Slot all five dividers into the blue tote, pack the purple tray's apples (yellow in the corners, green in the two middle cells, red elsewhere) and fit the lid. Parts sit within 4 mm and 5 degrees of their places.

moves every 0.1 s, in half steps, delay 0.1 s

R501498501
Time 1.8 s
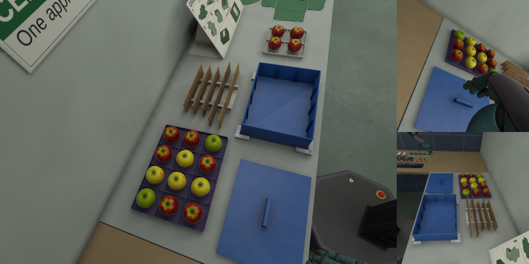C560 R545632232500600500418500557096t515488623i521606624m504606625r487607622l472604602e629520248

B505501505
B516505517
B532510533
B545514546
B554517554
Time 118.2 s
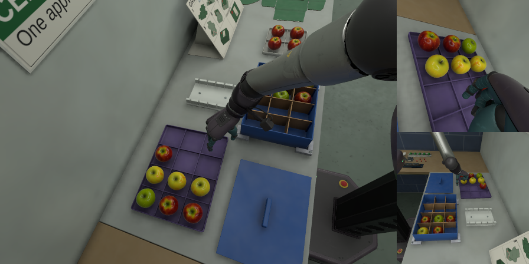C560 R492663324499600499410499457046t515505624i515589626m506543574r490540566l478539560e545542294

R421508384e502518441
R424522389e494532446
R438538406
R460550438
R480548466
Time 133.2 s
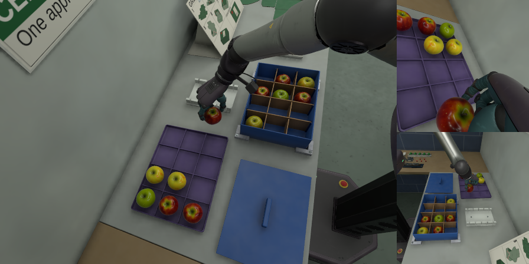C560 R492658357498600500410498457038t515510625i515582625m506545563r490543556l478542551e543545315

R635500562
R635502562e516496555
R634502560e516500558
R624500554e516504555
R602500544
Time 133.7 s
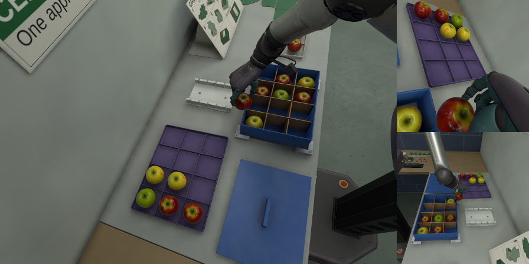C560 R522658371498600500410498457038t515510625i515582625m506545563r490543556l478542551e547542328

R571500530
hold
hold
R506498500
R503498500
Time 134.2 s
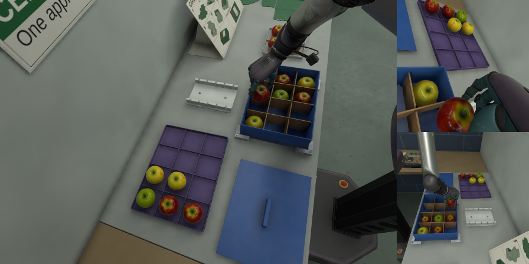C560 R533658376498600499410498457038t515510625i515582625m506545563r490543556l478542551e549543333

hold
hold
hold
R501498499
R500498497
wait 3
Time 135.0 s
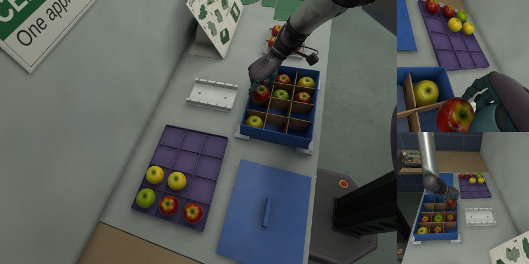C560 R533658376499600499410498457038t515510625i515582625m506545563r490543556l478542551e549543333

hold
R504530499
R507560498
R507586498
R504588499
R503572500
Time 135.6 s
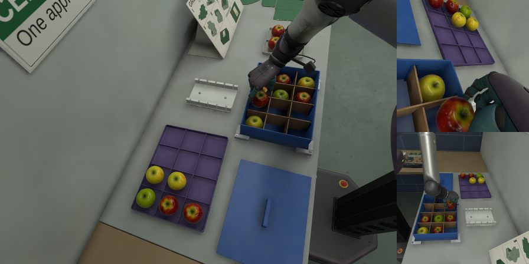C560 R533670376499600499410498457038t515510625i515582625m506545563r490543556l478542551e546551337

R504552499t501510499i500491499
R503528500t500503500i500497500
R503510500t500499500i500501500
Rt500497500i501502500
Rt500498500i500502500
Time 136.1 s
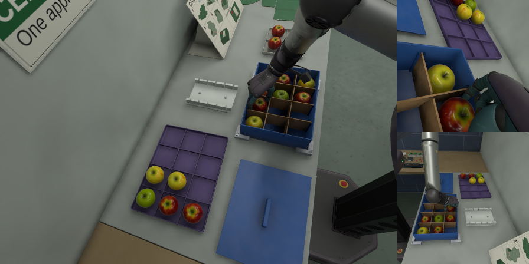C560 R534677376498600499410498457040t515509625i515583625m506545563r490543556l478542551e545556340

Rt500499500m500499503r500499502l500499502
Rm500499505r500500503l501498503
Ri500501500r500500503
Rr500500502l500500502
R501486499l500500501
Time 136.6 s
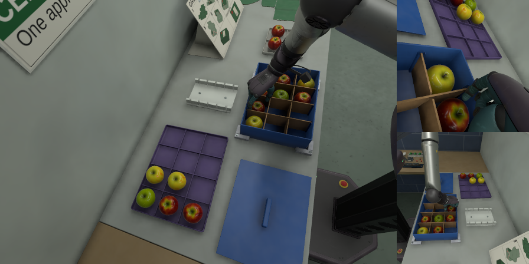C560 R534676376499600499410498457041t515508625i515585625m506544567r490542559l479540554e545556340

R501462499i500502500r500499501
R489436486500498500500t500497500i500504500
R466420467500492500500m500499503r500499503l500500502e502442443
R436430443500486500500m500499505r500499504
R413454421500484500500r500499504
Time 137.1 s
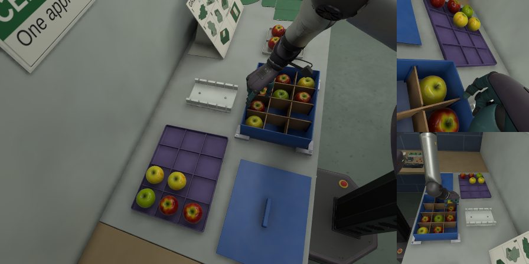C560 R529665371498600499411498454045t515506625i515589625m506543570r490540562l478540556e546547332

R397478408500484500500m500500503r500500502l500500502
R391492402500484500500m500500502r500500502
R388498402500486500500
R388500402500486500500l501500501
R390500401500486500500r500500501l501499502
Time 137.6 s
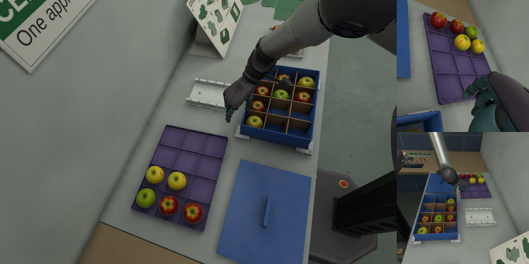C560 R507663352499600499417499445046t515505625i515589625m506543574r490540565l478540558e543544317

R390500401499484501500l501499501
R391498402499486501500e484524439
R391500402500486503500
R391500402501486501500
R390500401501486501500
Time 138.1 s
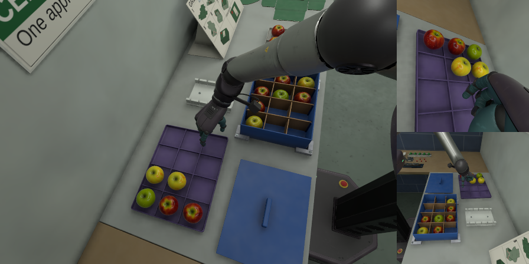C560 R484663332499600499423499436046t515505625i515589625m506543574r490540566l479539559e540549304

R391500402500486500500
R391498402499486501500
R393508407499484501500
R396522407499484501500
R416538423499484501500
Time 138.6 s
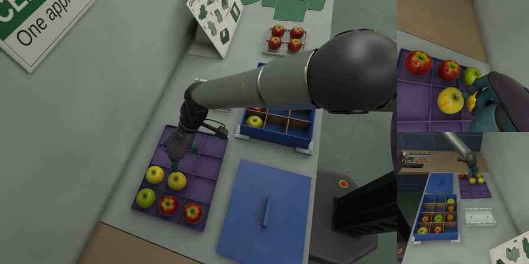C560 R461665312500600499430499428046t515505625i515589625m506543574r490540566l479539559e537559297

R444552448500488503500
R471548475500492503500
hold
R499512499
hold
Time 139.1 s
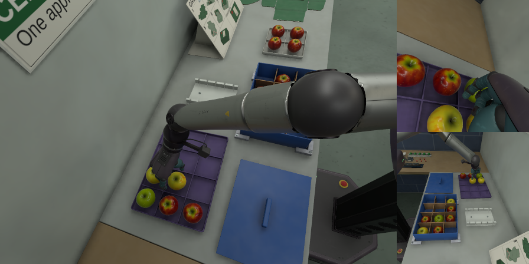C560 R454673305499600499435498424046t515505625i515589625m506543574r490540566l479539559e534571297

hold
R504498501
R504502501
R504516504
R506534506t500503500i500497500
R506546506i500496500r500500499
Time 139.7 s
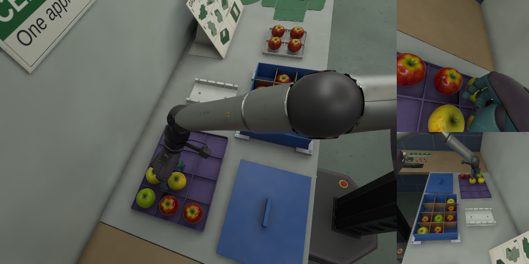C560 R454674305499600499435498424046t515505625i515589625m506543574r490540566l479539559e534571297

R506546503i500497500r499500500
R504532501t500503500i500496500r500500499
Rt500499500i500499500r500500501
Rt499500500i500501500
Rt500503500i500495500
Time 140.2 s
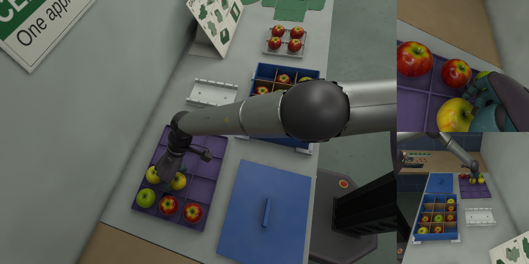C560 R454682305499600499435498424041t515508625i515584625m506543574r490540566l479539559e533577299

Ri500495500
hold
Ri500498500r500500499
Rt500507500i500493500m500500498r500500498l500500499
Rt500512499i501488499m500500497r500500497l500500497
Rt500513499i501488499m500500497r500500497l501500497
Rt501514498i501487498m500500497r500500497
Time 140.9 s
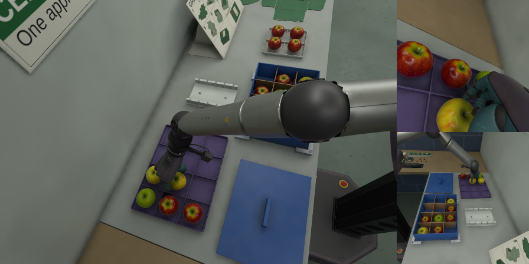C560 R454682305499600499435498424036t515510625i515580626m506543572r490540564l479539557e533577299

Ri501486498m500500497r500500497l501501498
Rt501514499m500500497r500500497l500500498
Rm500500497r500500497l500500498
Rm500500497r500500497l500500498
hold
Rm500500497r500501498l500501498
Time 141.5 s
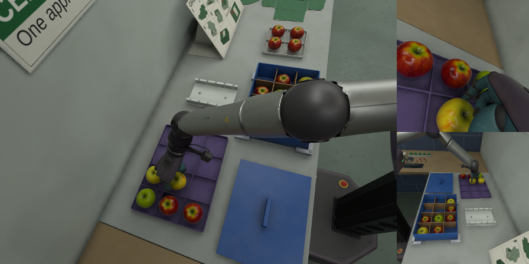C560 R454682305499600499435498424036t515511624i515580625m506543566r490540559l479540553e533577299

hold
R503496503
Rm500501499r500501499l500501499
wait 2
Rt500514499m500501499r499501499
hold
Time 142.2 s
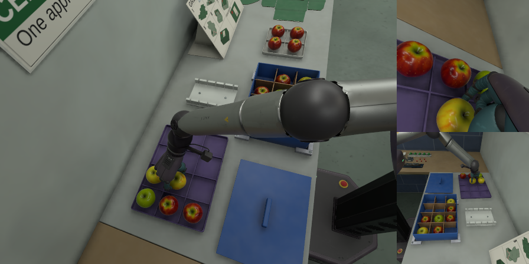C560 R454681306499600499435498424037t515511624i515580625m506544563r490541557l478542551e533577299

hold
R503474500500498500500r500502499
R504448501500496500500
R511410503500486500500
R526388508500474500500
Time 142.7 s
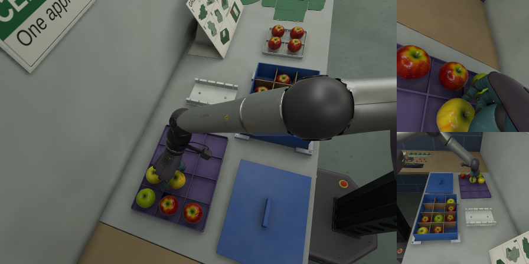C560 R454677306499600499436498423037t515511624i515580625m506545562r490543556l478542551e533575298

R554386519500462500500
R587402531500456500500
R617436541499454499500
R634462546499456499500
R642486549500460497500
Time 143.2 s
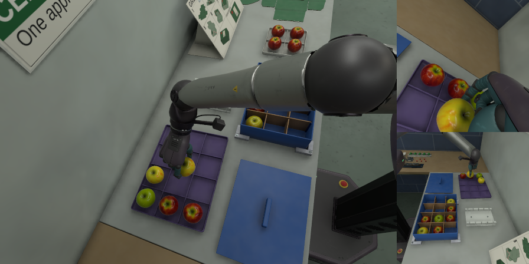C560 R468658310499600498458498409037t514511624i515580625m506545562r490543556l478542551e537558298

R645496549501462499500
R646500550501462499500
R646502550499462499500
R646502550499462499500
R648502549499462499500
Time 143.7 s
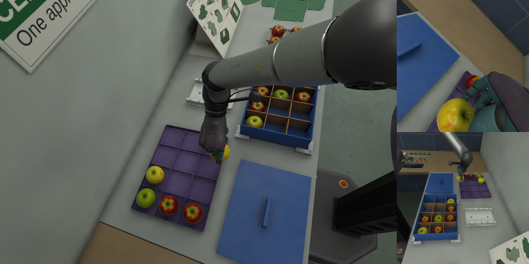C560 R497657320499600498484498401037t514511624i515580625m506545562r490543556l478542551e541547300

R646502550501462499500
R646502550501462499500
R646502550500462497500
R648502549500464497500
R646502550500464497500
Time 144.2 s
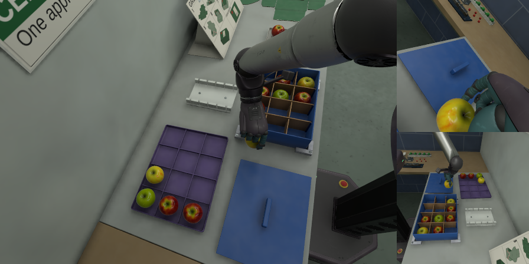C560 R526658331500600498510499401037t514511624i515580625m506545562r490543556l478542551e544542304

R648502549500464500500
R646502550500462500500
R641502548500464500500
R619500541500468497500
R594500533500476497500
